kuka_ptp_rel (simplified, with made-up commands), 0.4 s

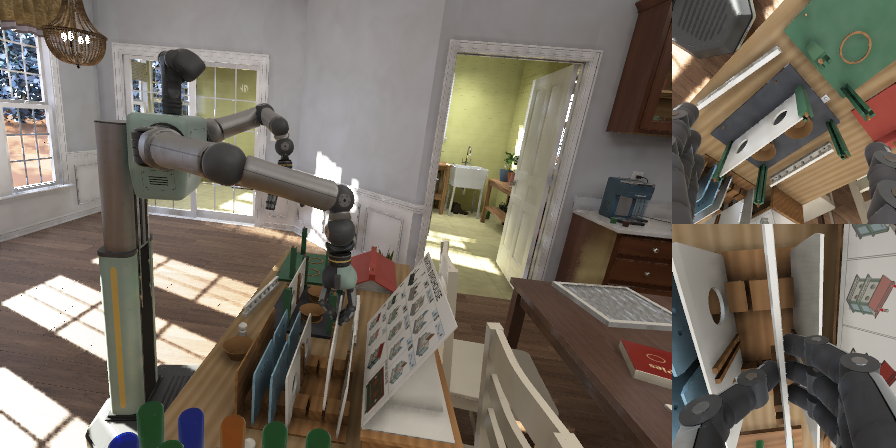R joints 93 52 -110 64 -71 7 116, 610 -488 214, 7 -2 -100, 97 -21 7, 0, tips 0 -11 144, 23 7 147, 0 7 146, -23 7 146. L joints 117 42 -108 126 -70 12 25, 454 138 361, 9 -13 -99, 86 51 1, 126, tips 0 76 145, 23 -74 147, 0 -74 147, -23 -74 147. Torso joints 797. Base. Camera 461 -1363 709, 13 95 -27, 99 -11 9

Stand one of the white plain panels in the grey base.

R: PTP_REL {A1 13.49, A2 -1.95, A3 -8.55, A4 6.48, A5 -3.83, A6 5.54, A7 5.67}
R: GRIP(0.0)
L: PTP_REL {A1 0.03, A2 0.08, A3 0.00, A4 0.03, A5 -0.01, A6 0.02, A7 -0.05}
